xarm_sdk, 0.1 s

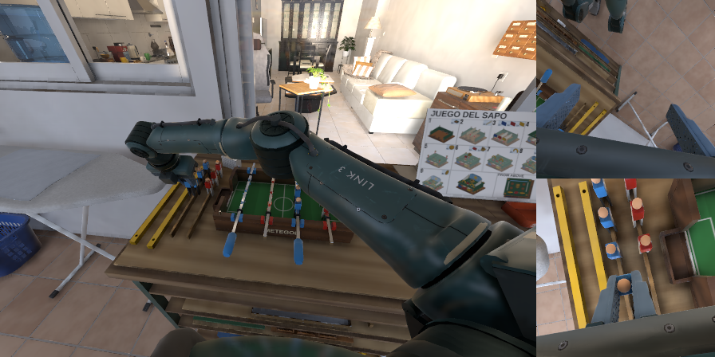R 633 22 109, 39 -21 -90, -48 -88 0, 16. L 266 232 394, 0 0 -100, 0 100 0, 110. Base. Head -22 38. Camera 109 -32 483, 73 -30 -61, -37 -93 0
right.set_servo_cartesian([632.5, 22.0, 108.8, -179.9, -26.2, -28.9])
right.set_gripper_position(123)
left.set_servo_cartesian([266.1, 232.2, 393.6, -180.0, 0.0, -180.0])
left.set_gripper_position(850)
base.move(0.0, 0.0, 0.0)
head.move(-22.0, 37.9)

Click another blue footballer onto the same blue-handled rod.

right.set_servo_cartesian([621.1, -19.3, 129.9, -180.0, -25.7, -28.8])
right.set_gripper_position(0)
left.set_servo_cartesian([266.3, 231.6, 393.7, -180.0, 0.0, -180.0])
base.move(0.1, 0.0, 0.0)
head.move(-21.9, 37.9)
